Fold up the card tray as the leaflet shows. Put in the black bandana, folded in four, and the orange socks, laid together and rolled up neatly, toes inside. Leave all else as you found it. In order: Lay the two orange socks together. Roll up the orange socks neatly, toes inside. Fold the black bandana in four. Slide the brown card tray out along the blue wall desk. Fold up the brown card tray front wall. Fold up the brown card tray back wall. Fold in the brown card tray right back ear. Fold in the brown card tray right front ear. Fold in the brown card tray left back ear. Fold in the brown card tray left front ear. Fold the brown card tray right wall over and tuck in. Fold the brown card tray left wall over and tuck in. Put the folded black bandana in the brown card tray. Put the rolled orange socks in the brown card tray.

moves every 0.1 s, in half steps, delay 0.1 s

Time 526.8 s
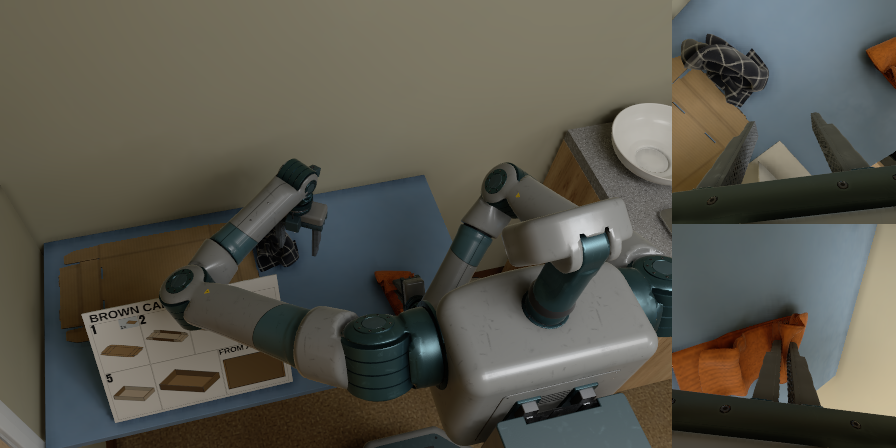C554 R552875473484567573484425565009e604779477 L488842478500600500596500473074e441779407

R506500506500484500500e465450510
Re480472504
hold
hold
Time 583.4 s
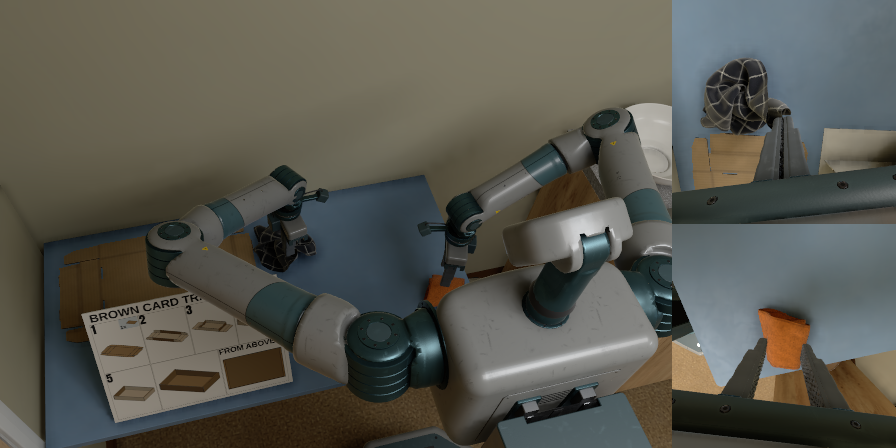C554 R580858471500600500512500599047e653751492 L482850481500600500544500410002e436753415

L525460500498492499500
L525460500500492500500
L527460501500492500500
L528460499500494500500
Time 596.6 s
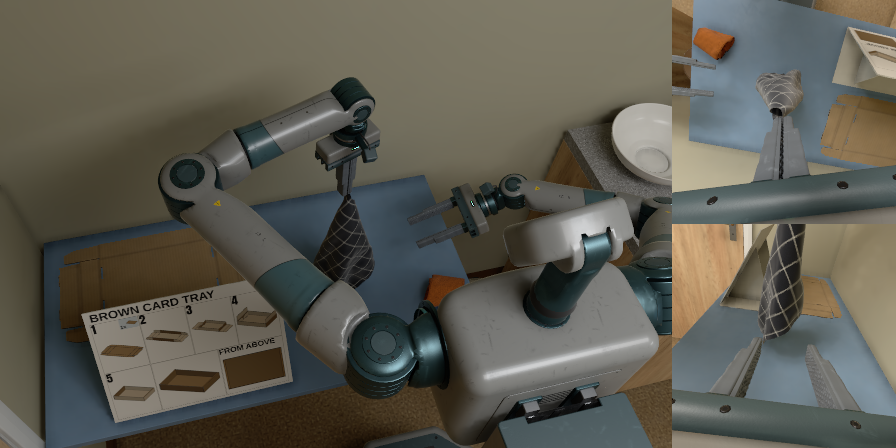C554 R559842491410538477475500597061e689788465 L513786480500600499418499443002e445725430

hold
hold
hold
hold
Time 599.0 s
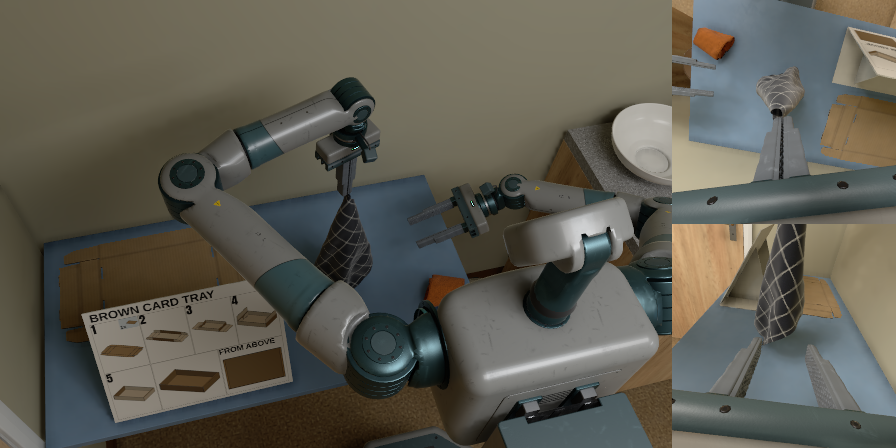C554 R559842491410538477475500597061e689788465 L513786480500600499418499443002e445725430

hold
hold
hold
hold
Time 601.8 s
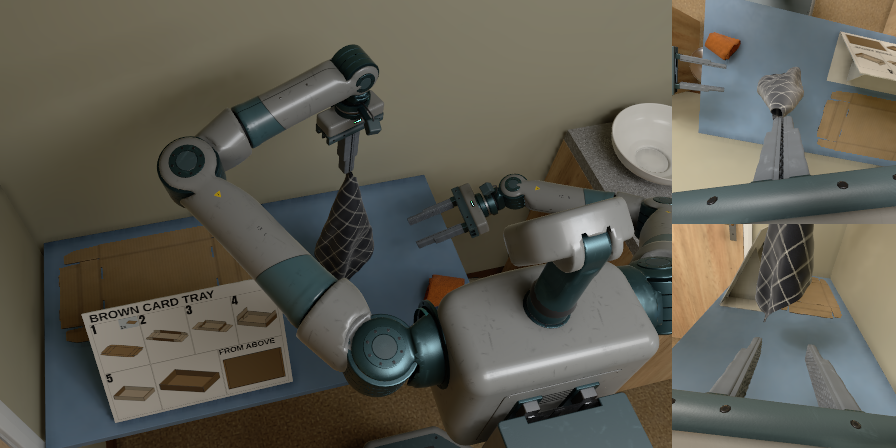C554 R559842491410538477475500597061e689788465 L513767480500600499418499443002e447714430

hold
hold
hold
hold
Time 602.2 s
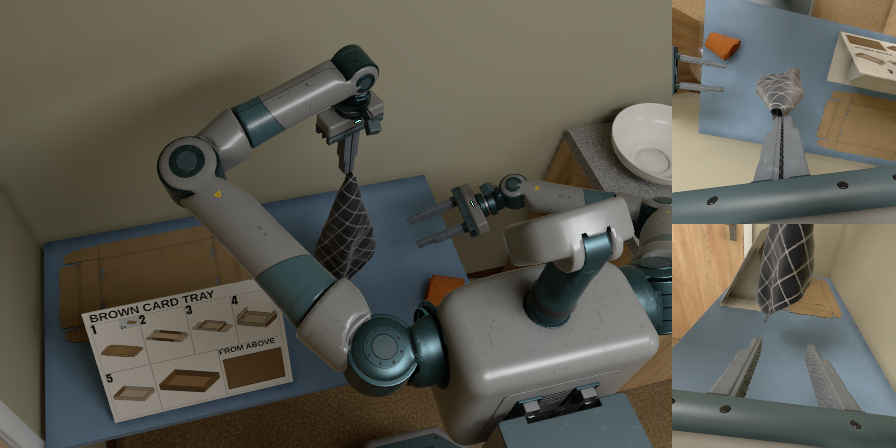C554 R559842491410538477475500597061e689788465 L513767480500600499418499443002e447714430

hold
hold
hold
hold
hold
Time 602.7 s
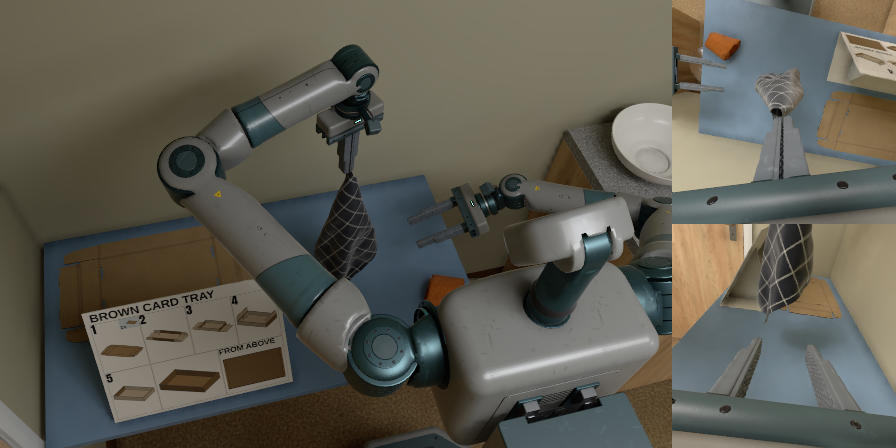C554 R559842491410538477475500597061e689788465 L513767480500600499418499443002e447714430

hold
hold
hold
hold
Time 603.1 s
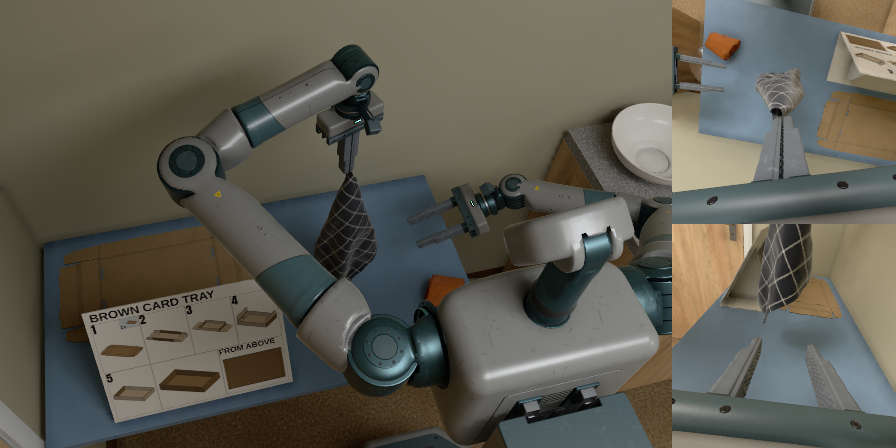C554 R559842491410538477475500597061e689788465 L513767480500600499418499443002e447714430

hold
hold
hold
hold
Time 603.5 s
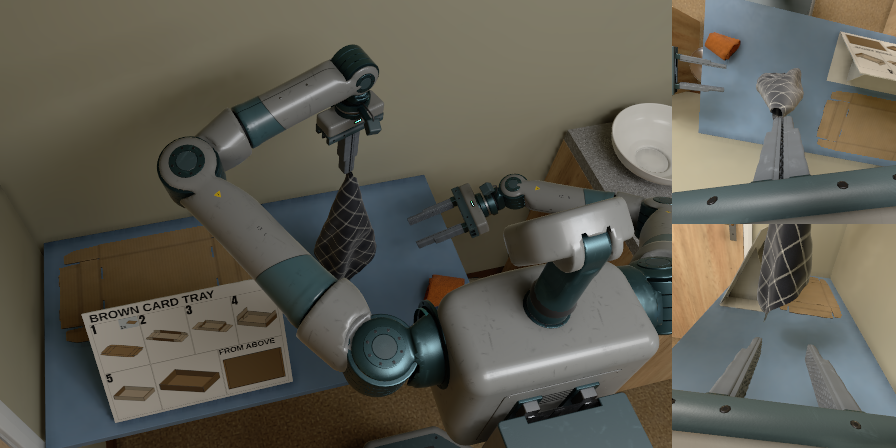C554 R559842491410538477475500597061e689788465 L513767480500600499418499443002e447714430

hold
hold
hold
hold
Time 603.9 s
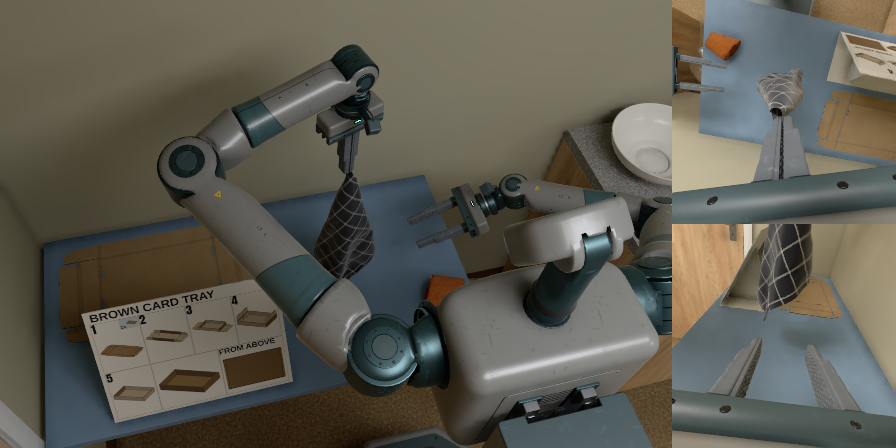C554 R559842491410538477475500597061e689788465 L513767480500600499418499443002e447714430

hold
hold
R495502490500500500494
R489508484
R480514472499500502496
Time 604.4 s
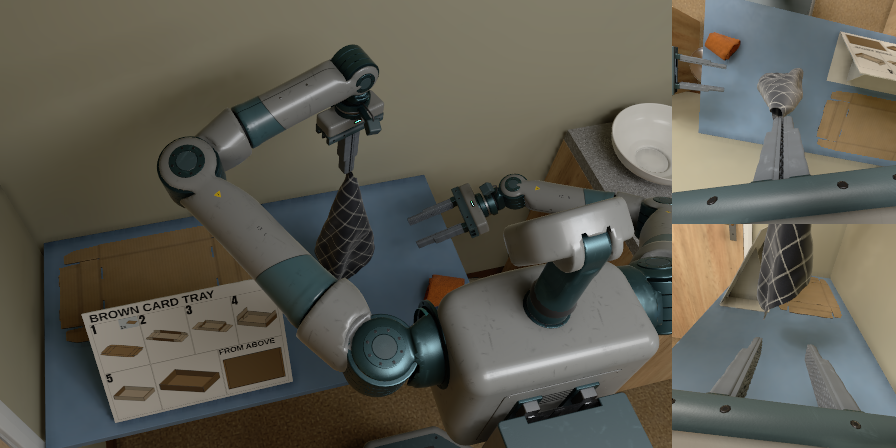C554 R559842491410538477475500597055e688789465 L513767480500600499418499443002e447714430

R473518466
R467522460
R461522458501500503500
R457524457
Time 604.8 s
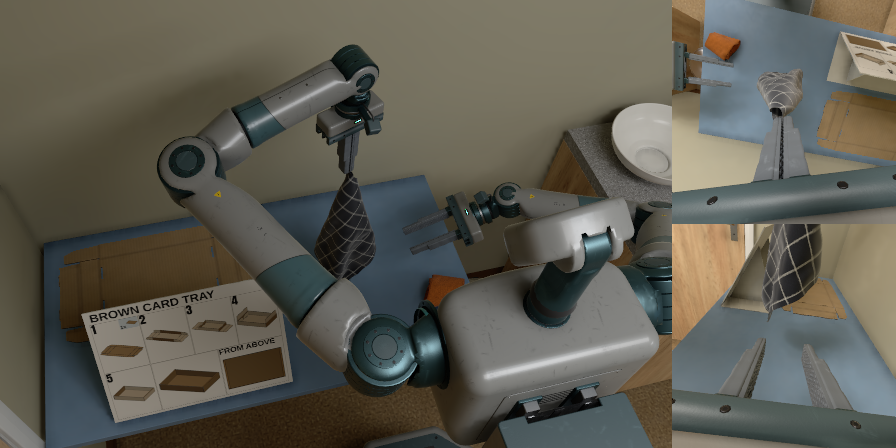C554 R555845486410537477475500597050e687791464 L513767480500600499418499443002e447714430

R457524458499500502500
R454524462499500502500e464526501
R452524465499500502500e460526500
R448522466e456526500
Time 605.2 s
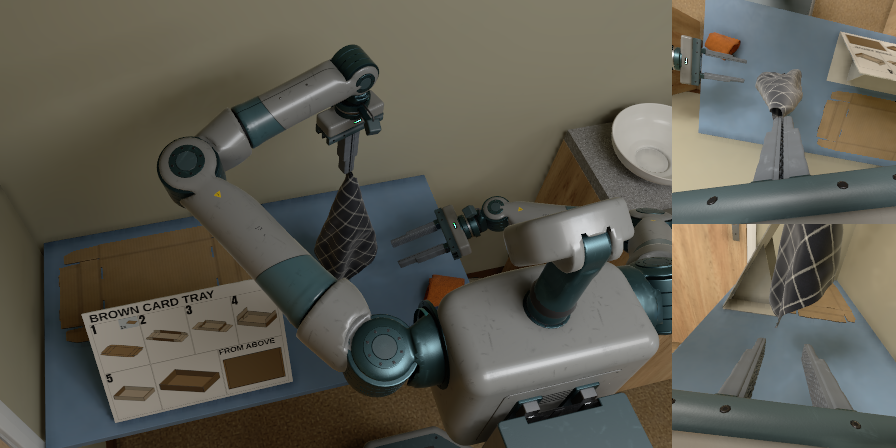C554 R547850479410536476475500597050e682796463 L513767480500600499418499443002e447714430

R447522468499500502500e454526500
R445522469
R446522472
R445518476
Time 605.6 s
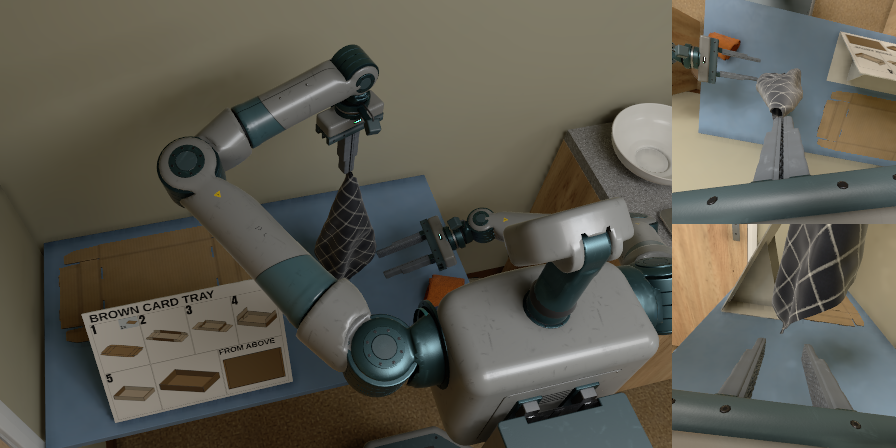C554 R538854474409534476474500597050e675800463 L513767480500600499418499443002e447714430

R442518477
R442518479 L501498496
R441518481
R444516484
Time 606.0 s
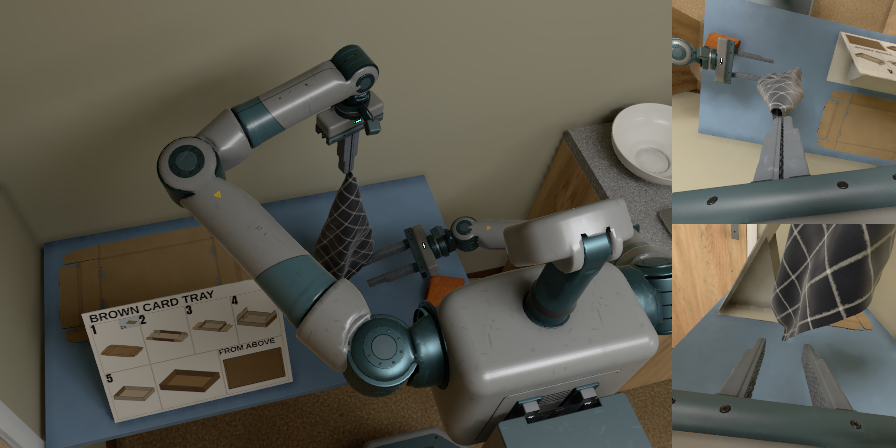C554 R528858470409534476475500597050e666804463 L513767480500600499418499443002e447714430

R452516486
R459514489
R470510490
R482506492
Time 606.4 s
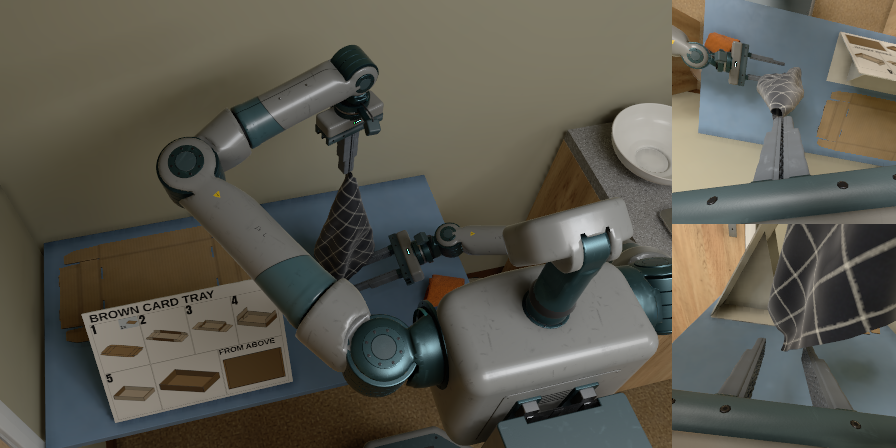C554 R519861467409534476474500597050e657807463 L513767480500600499418499443002e447714430

R493502496
hold
hold
hold
hold
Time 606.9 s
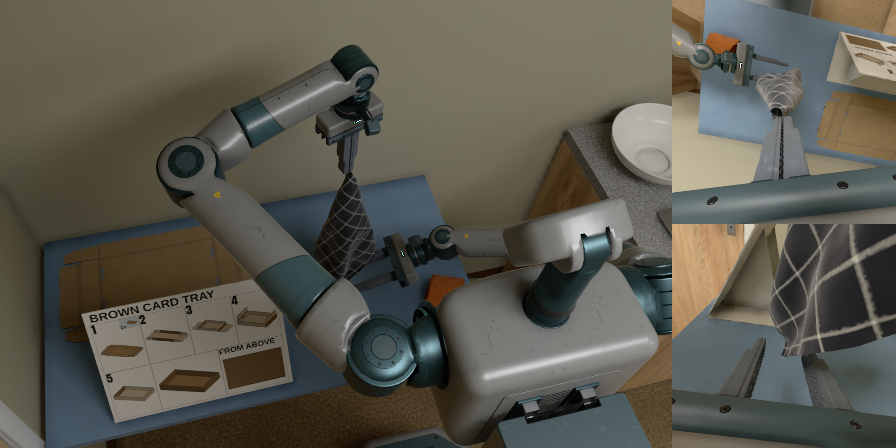C554 R517862467409534476475500597050e655808463 L513767480500600499418499443002e447714430

hold
R503496499
hold
hold
R503498499
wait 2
R501494498
R501490498
R501488498
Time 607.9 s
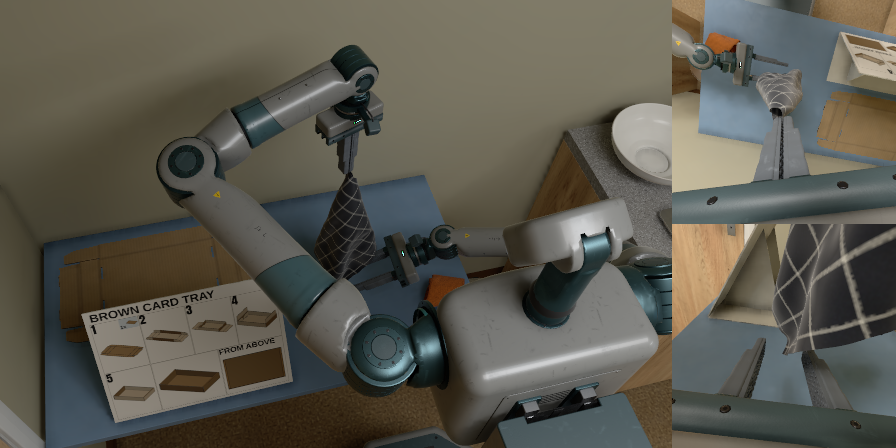C554 R517861467409534476475500597050e655807463 L513767480500600499418499443002e447714430

hold
R503496499
hold
hold
R501498498500500500460
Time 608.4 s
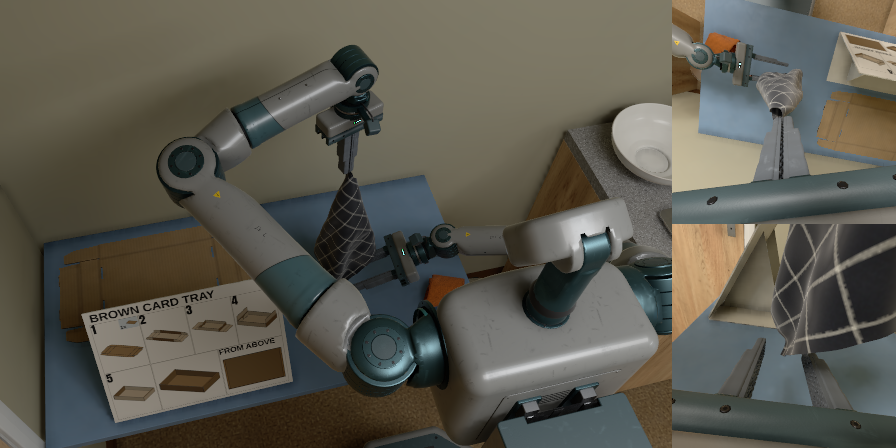C554 R517860467409534476475500597050e656807463 L513767480500600499418499443002e447714430

R501498498500500500460
R501498498500500500470
hold
hold
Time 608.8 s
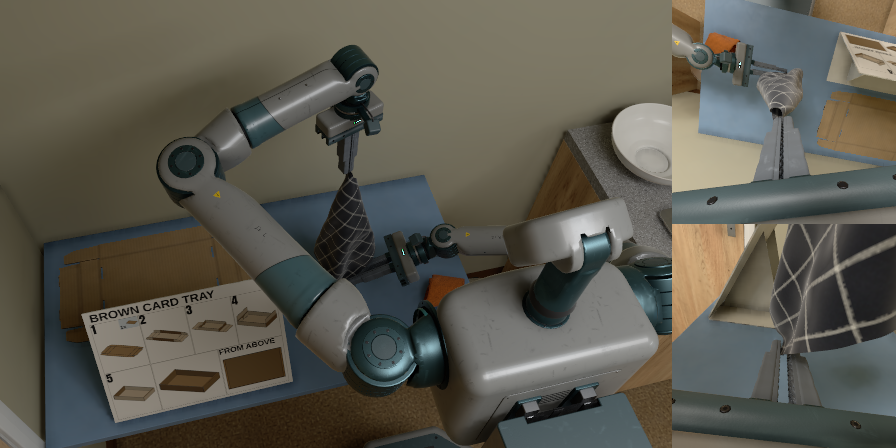C554 R517860467409534476475500597002e656807463 L513767480500600499418499443002e447714430

hold
hold
hold
hold
hold
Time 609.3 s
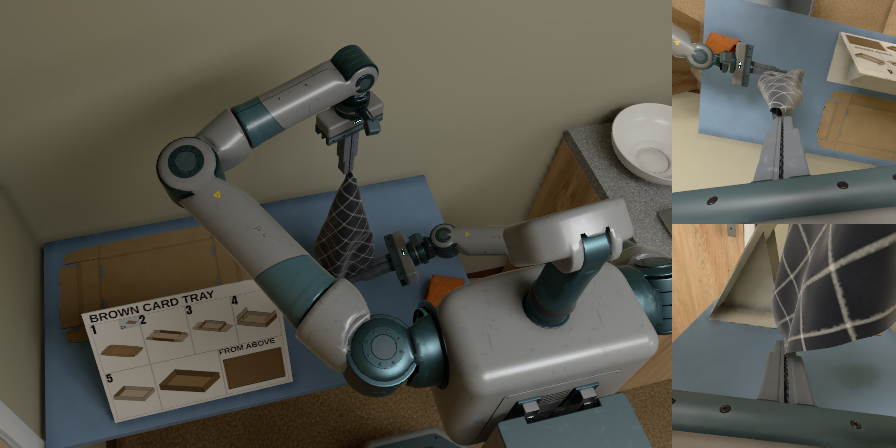C554 R517860467409534476475500597002e656807463 L513767480500600499418499443002e447714430

hold
hold
hold
R510498501 L499504497500498500500
R519498506501500498500 L494510498500494500500
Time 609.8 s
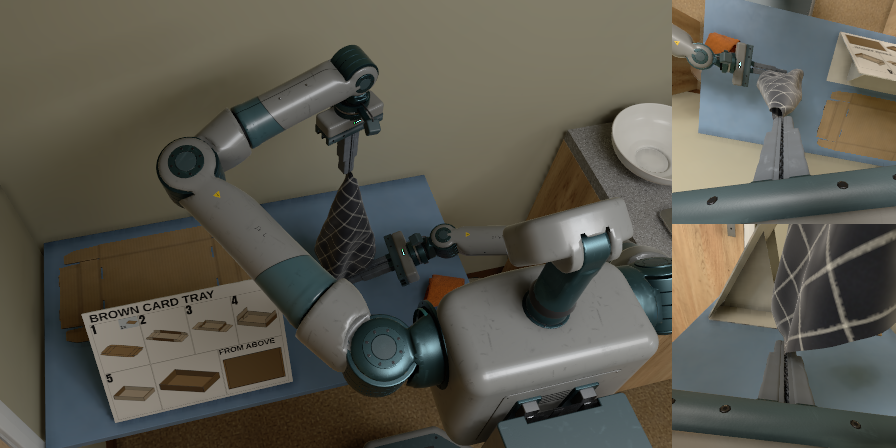C554 R517860467409534476475500597002e656807463 L513767480500600499418499443002e447714430

R530498512502500494500 L489518496500488500500
R537496514502500492500 L485522495500484500500
R544496519503500490500 L482526496502480501500
R549496523503500490500 L480528496502478501500
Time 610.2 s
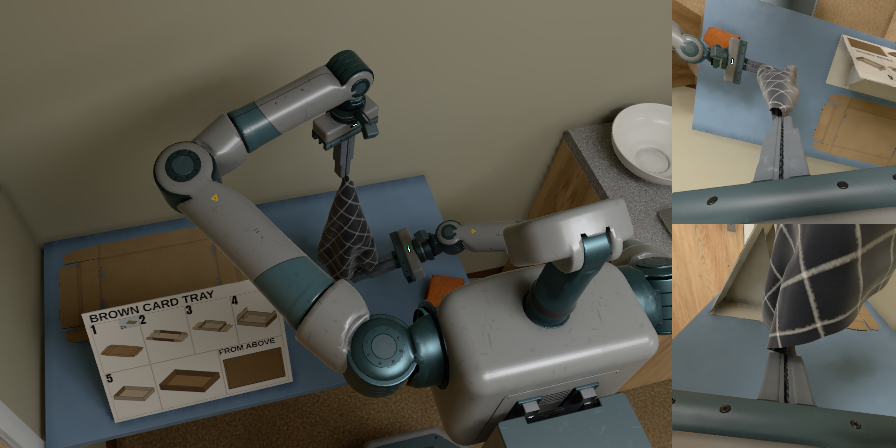C554 R522860469410538477475500597002e659804465 L511770480500600499422499437002e445716429

R551494523503500490500e529456528 L478530495500478500500
R553492524504500489500e530454529 L477532493500480500500
R551490523502500488500e529452528 L477532493500480500500
R551490523502498488500e528456524 L477530493500480500500
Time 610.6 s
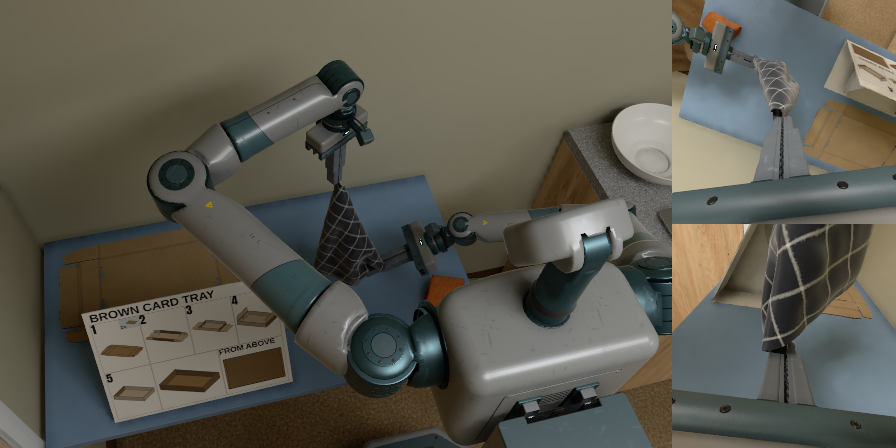C554 R531860474413543478475500597002e665797470 L507776479500600499431499428002e442719426

R551490525502498488500 L475530492500480500500
R551488525504498489500 L473530493500482500500
R551486525504500487500 L473530493502482501500
R550484527504500487500 L473528493502480501500
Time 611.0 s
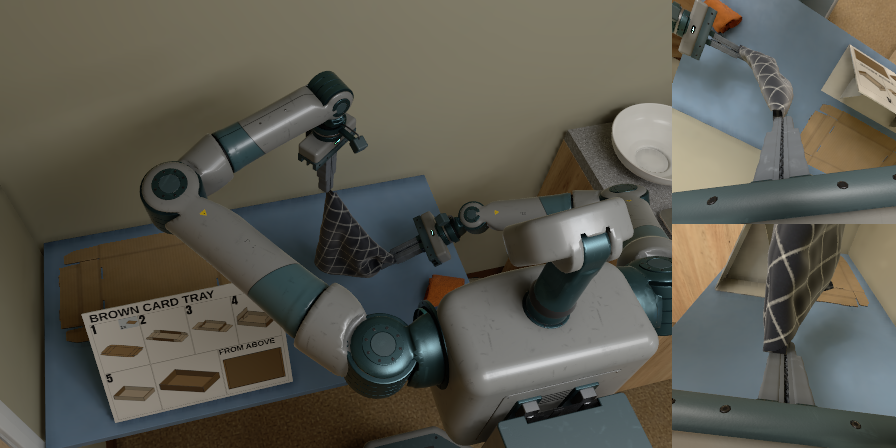C554 R539858478416550478475500597002e670789474 L502781478500600499440499420002e439722423

R548480526502500486500 L475530492500480500500
R548478526502500486500 L475530492500480500500
R547476524502500486500 L475530492500482500500e490512486
R544474525503500484500 L477530493500482500500
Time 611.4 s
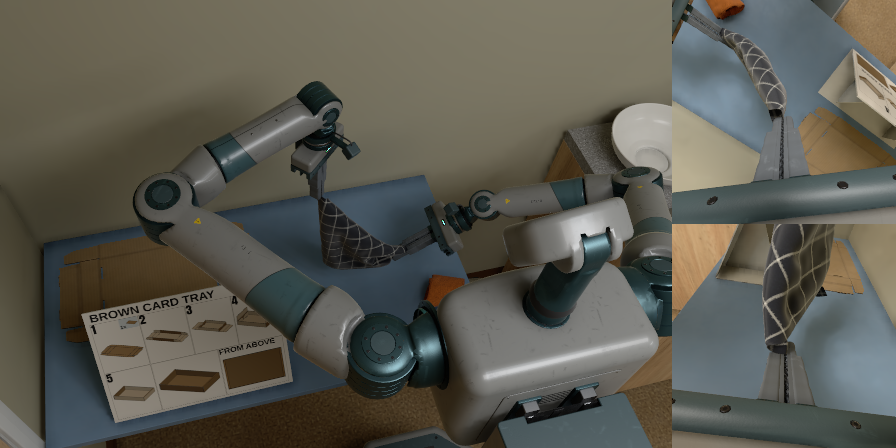C554 R548855483420557480475500597002e674779478 L498787477500600499450499414002e436725420

R542472524505498485500 L477530493500480500500
R541468524504498487500 L477532493500480500500
R541466524504500487500 L479534493502478501500
R539464521502500486500 L484534492502478501500
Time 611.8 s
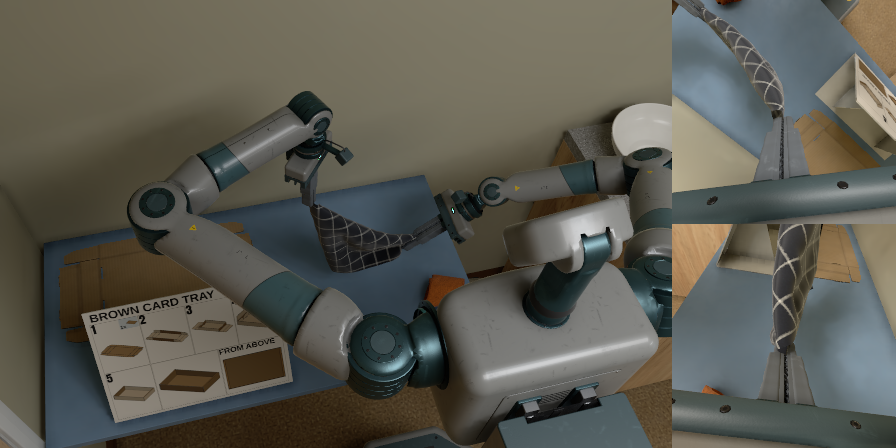C554 R555850488426564481475500597002e677768482 L493793476500600499460499408002e434727416

R538462519503500484500 L483534494502478501500
R538460519504500482500e500426519 L483536494499478502500
R535456516504500482500e498422518 L485536495499478502500
R533454515504500482500e494422517 L487536496500478500500
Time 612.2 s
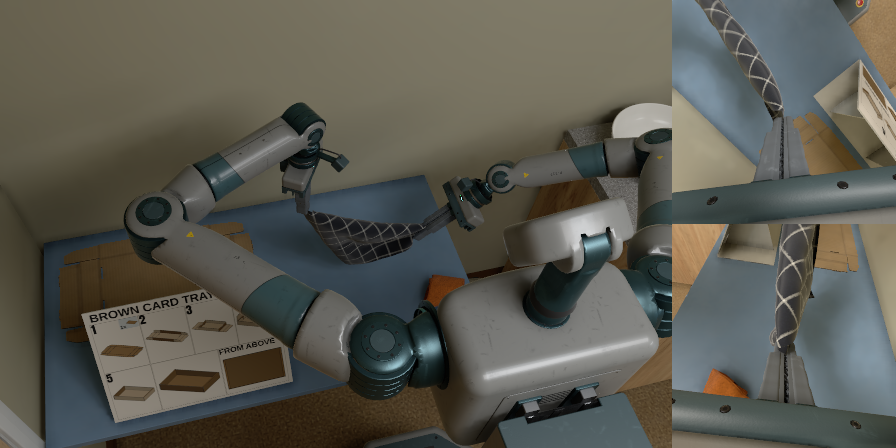C554 R561844492432571483475500597002e679756485 L490799476500600499473499404002e432731414

R530454512504498482500 L487536496500478500500
R528452511503498484500 L487536496500478500500
R524450510503498484500 L487536496500478500500
R524448510503500484500 L487538494500478500500
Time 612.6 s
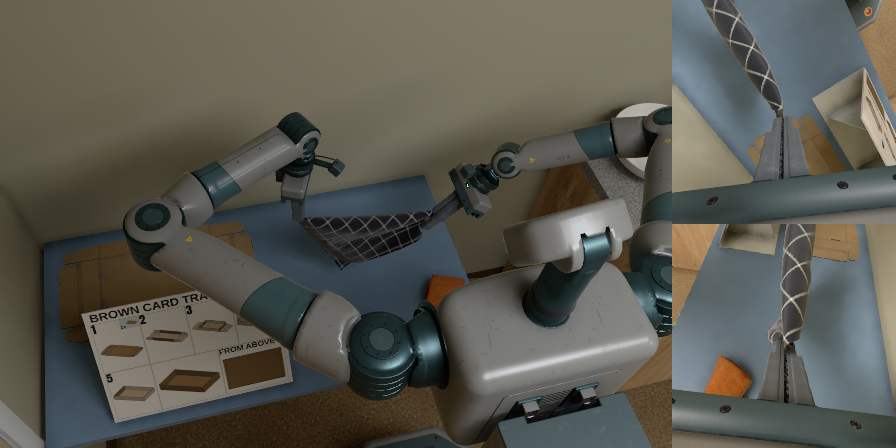C554 R566836495439578484475500597002e679742487 L488806475500600499485499401002e431734412

R521448507505500485500 L489538494502478501500
R519448506505500485500 L489538496502478501500
R516448503504500487500 L491536495500480500500
R514452502502500488500 L493532496500482500500
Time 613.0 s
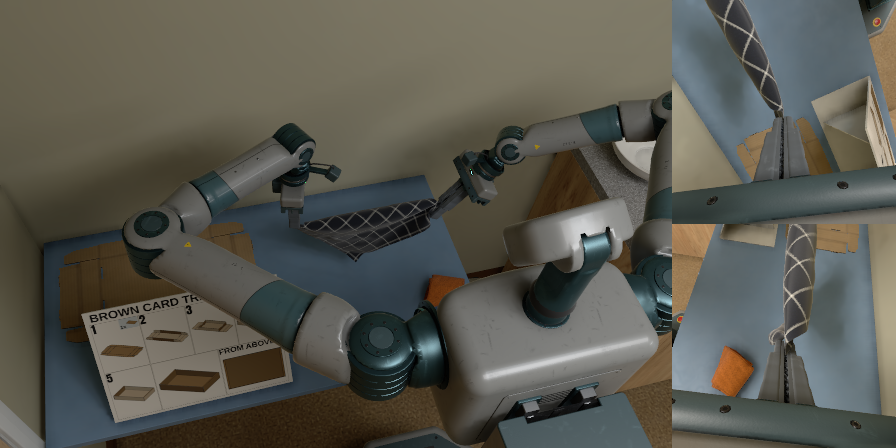C554 R570826497447584487475500597002e679729488 L485814475500600499500499400002e430738410

R512460502501500490500 L495526496500486500500
R508470501501500492500e489468503 L497520497502488501500e501504503
R506482500 L498512499e501500503
R503490499
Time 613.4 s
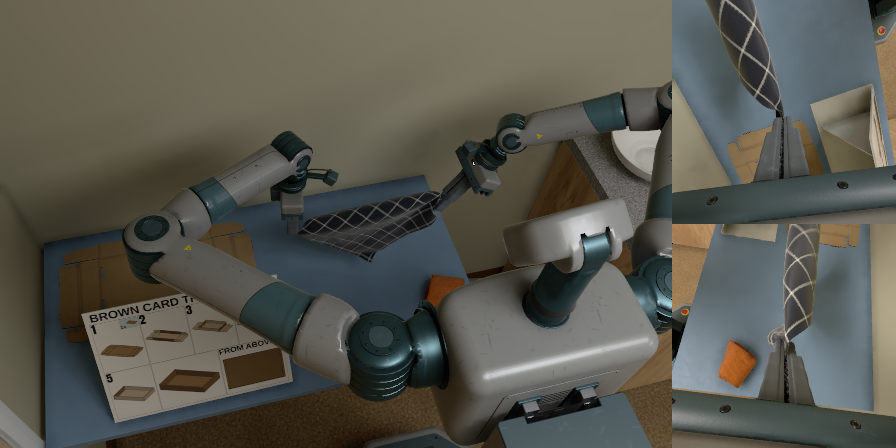C554 R571821497451586487475500597002e678724487 L485818474500600499507499400002e430740410

hold
hold
hold
hold
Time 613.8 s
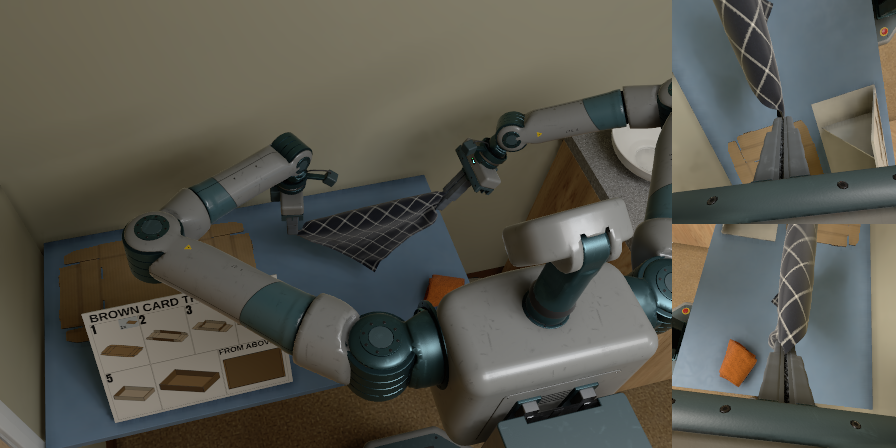C554 R572820497452587487475500597002e678722487 L484818475500600500508500400002e430740410

L503498497
hold
L503498499
hold
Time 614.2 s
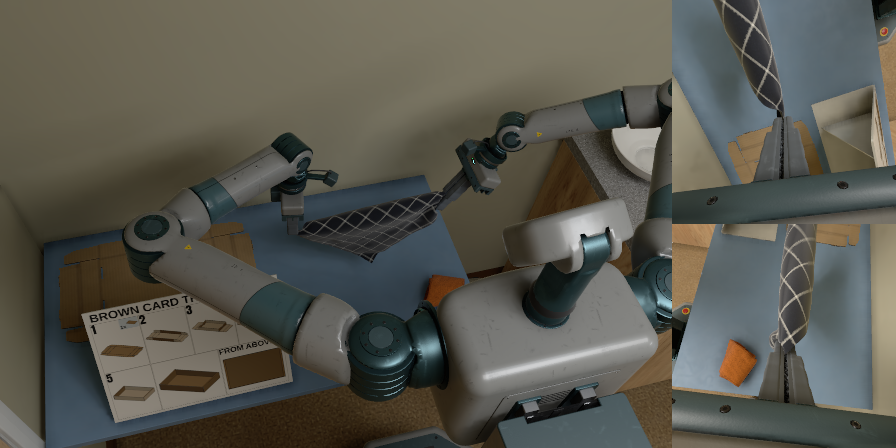C554 R572820497452587487475500597002e678722487 L485818475500600500508500400002e430740410

hold
hold
hold
hold
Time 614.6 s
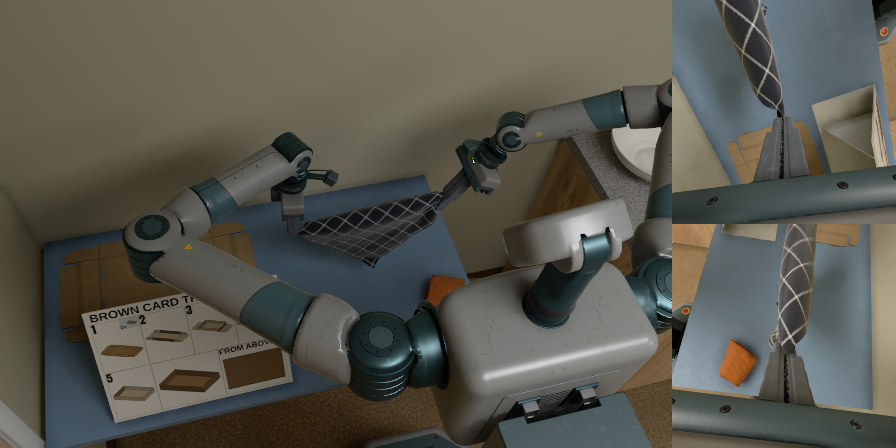C554 R572821497452587487475500597002e678722487 L485818475500600500508500400002e430740410

hold
hold
hold
hold
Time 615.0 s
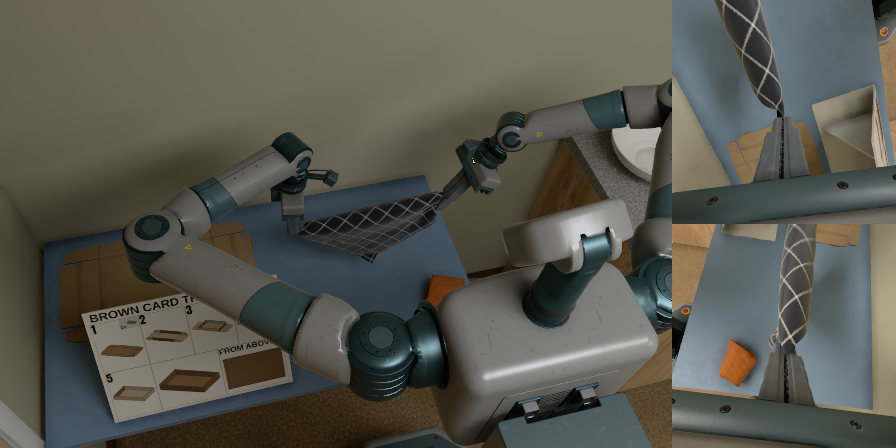C554 R572821497452587487475500597002e678722487 L485818475500600500508500400002e430740410

hold
hold
hold
hold
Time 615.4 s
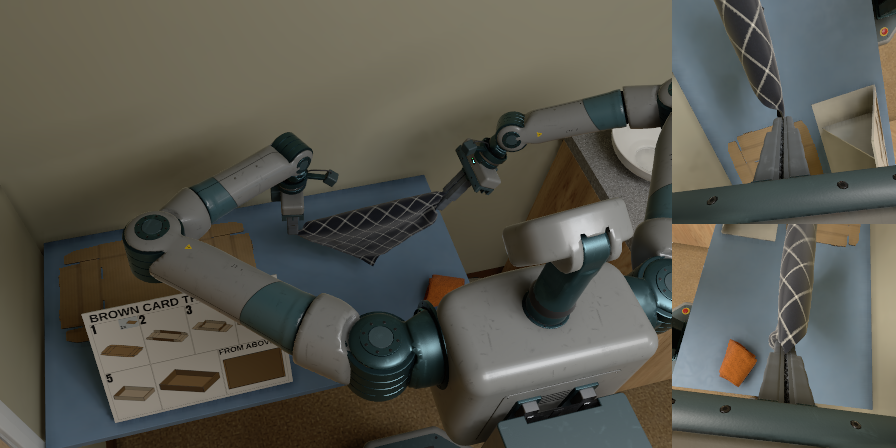C554 R572821497452587487475500597002e678722487 L485818475500600500508500400002e430740410

hold
hold
hold
hold
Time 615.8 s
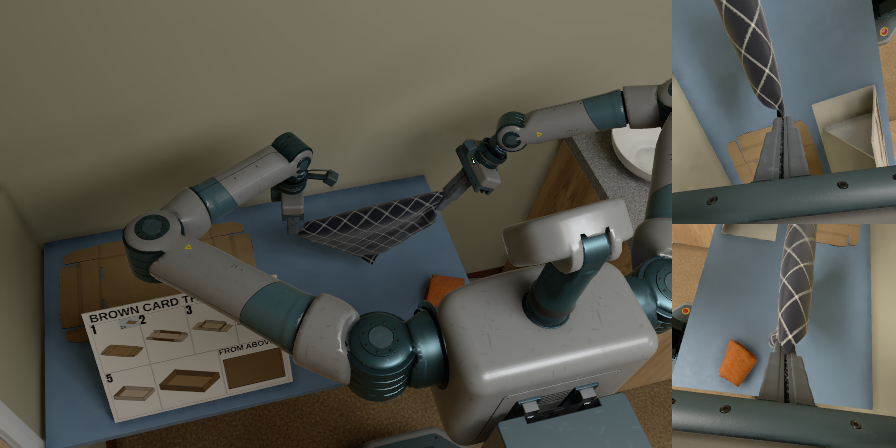C554 R572821497452587487475500597002e678722487 L485818475500600500508500400002e430740410

hold
R503500490 L503500490
R506504483 L506504483
R509508473 L508510475
R509512467 L511514468
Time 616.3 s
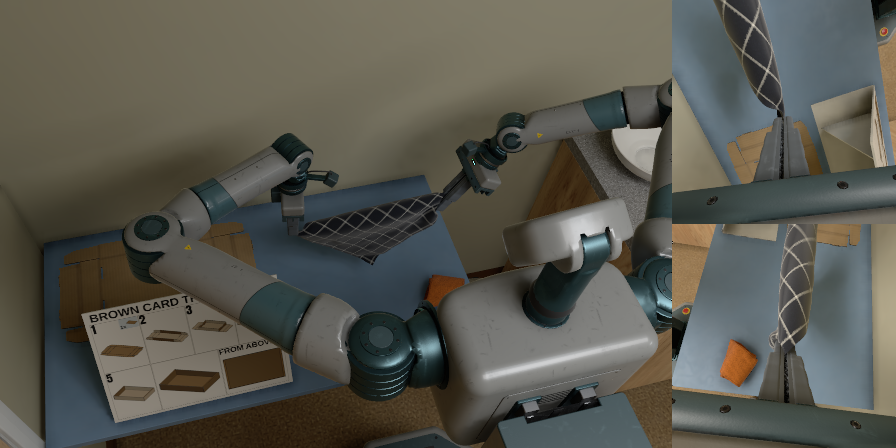C554 R572821496452587487475500597002e678722487 L485819473500600500508500400002e430740409

R510518463 L512520464
R510524463 L512526464498500499500
R509532467e504524501 L510534470
R506538475e508542501 L508538475
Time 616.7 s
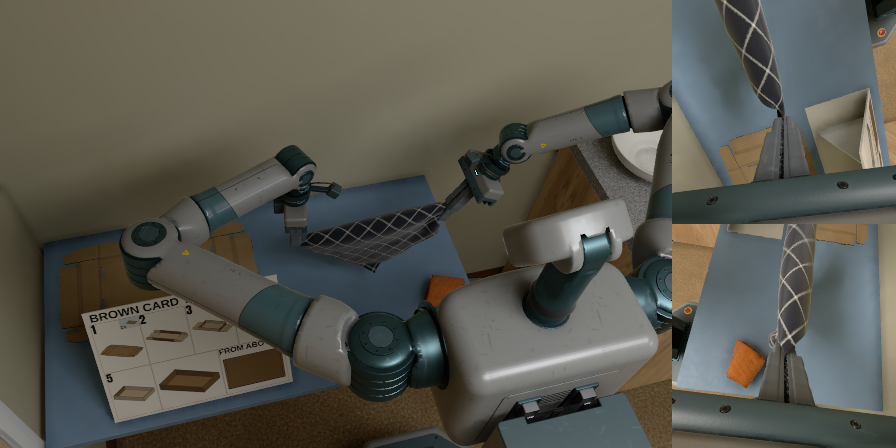C554 R573825490452587487475500597002e679723487 L487823468500600500508500400002e429743407

R506544483e501546503 L506542483
R503546490e497546503 L504546489
R502548494e492538506 L502548494
R501548498 L501548498
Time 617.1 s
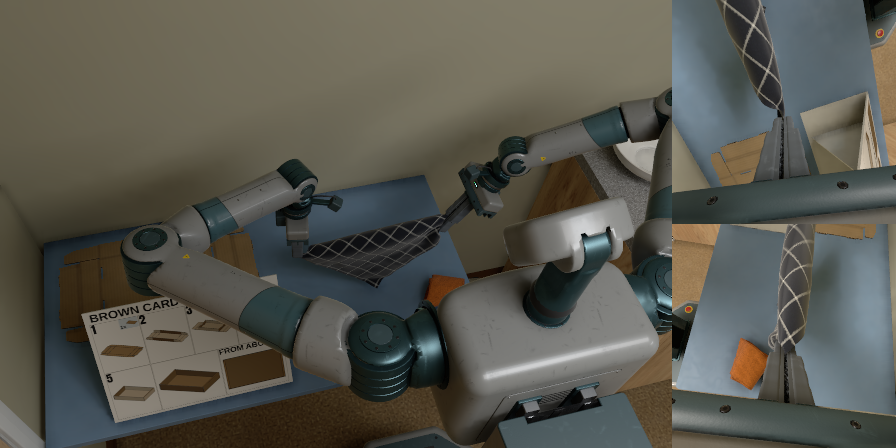C554 R574831488452587487475500597002e679729487 L488829465500600499508499400002e429745406

R498544506 L500544506
R497542516 L498542514
R494538523 L495540522
R495536528 L494538525
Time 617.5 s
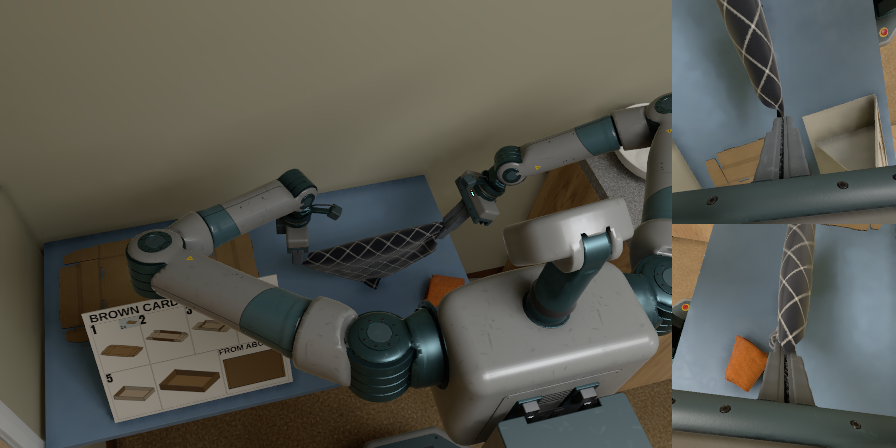C554 R574840489452587487475501597002e677735488 L487838466500600499508499400002e430749407

R494534530 L493536529
R494534532502500501500 L492534531
R492534531 L492532531
R493534529 L494532532
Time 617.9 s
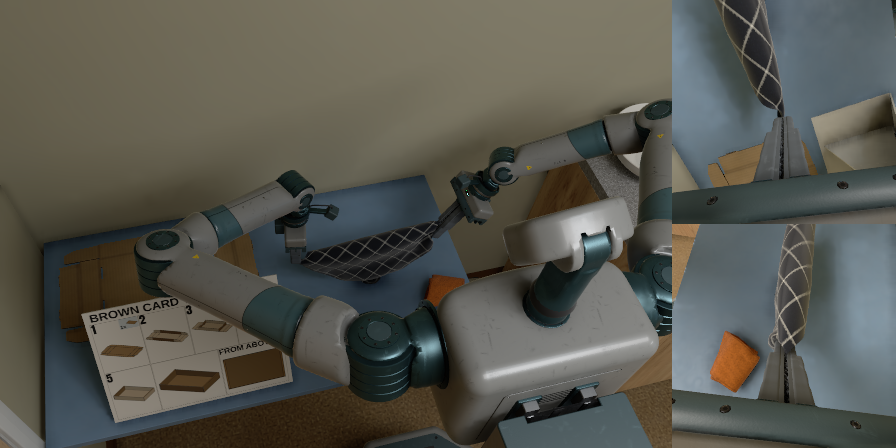C554 R572846494452587487475500597002e675740489 L486844471500600499508499400002e432753410

R493532529 L494534532
R494530532 L494534532
R493532534 L491532533
R493530535 L493530535
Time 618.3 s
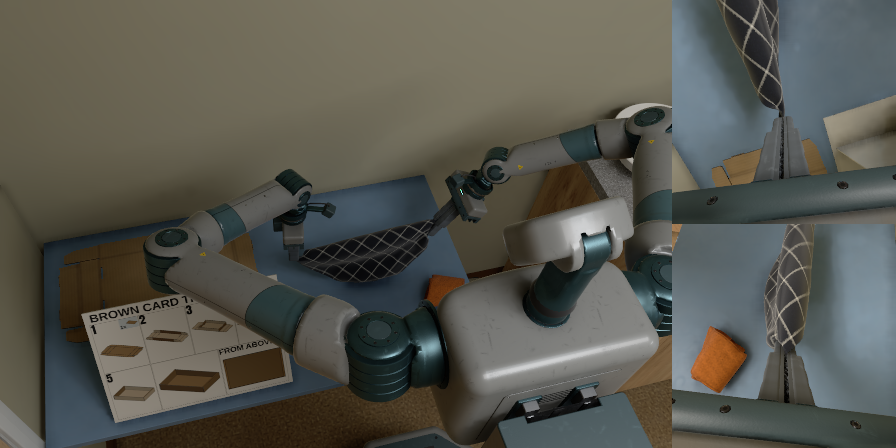C554 R571852500452587487474500597002e672746489 L484851477500600499508499400002e435756414

R491530535 L491528535
R493528535 L491528535
R491528535 L491528535
R492526537 L490528537
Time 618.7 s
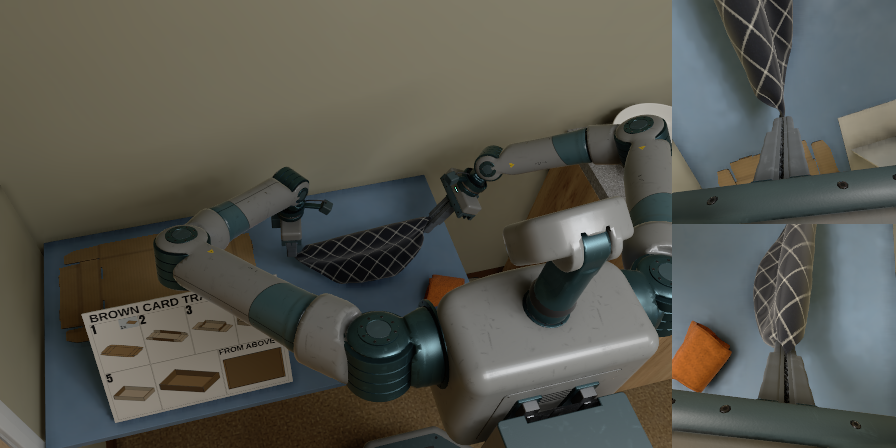C554 R569858506452587487474500597002e668752489 L483856484500600499508498400002e439759417

R491526535 L492526537
R492526537 L492526537e528512530
R492526537 L492524537
R491524539 L492524537
